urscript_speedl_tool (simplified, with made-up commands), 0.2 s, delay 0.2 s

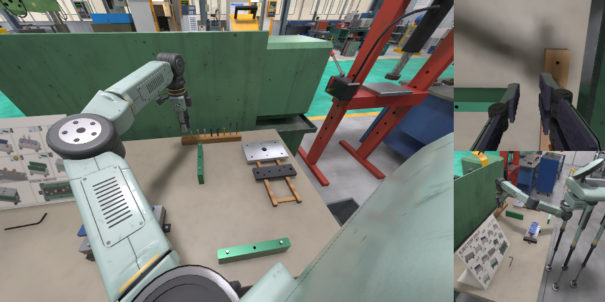R -188 375 572, 1 100 -2, -13 2 99, 23. Base. Camera 504, 0 67 74, 100 0 0

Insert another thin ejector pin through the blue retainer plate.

speedl(in_tool([-0.023, 0.043, 0.025, 0.00, 0.00, 0.00]), a=5)
rq_move(206)
set_base([0.000, 0.000, 0.00])
